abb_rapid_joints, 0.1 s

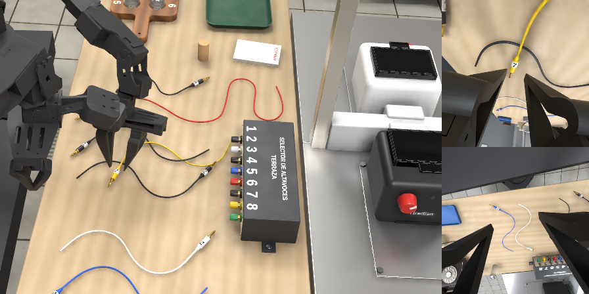R joints 59 19 56 4 106 57, 273 -86 223, -7 3 -100, -6 100 3, 66. L joints 41 22 92 26 60 -77, 366 102 33, -14 -39 -91, 96 -28 -2, 26. Camera 468 -779 968, 7 70 -71, 100 -4 6
T_ROB_R: MoveAbsJ [59.0,18.8,55.5,4.4,106.3,56.5], vmax, fine, tool0;
T_ROB_R: g_MoveTo 66.0;
T_ROB_L: MoveAbsJ [40.9,21.6,91.5,26.1,60.2,-77.3], vmax, fine, tool0;
T_ROB_L: g_MoveTo 26.0;

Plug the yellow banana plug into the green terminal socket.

T_ROB_L: MoveAbsJ [40.8,21.6,94.5,28.0,57.6,-80.9], vmax, fine, tool0;
T_ROB_L: g_MoveTo 26.1;
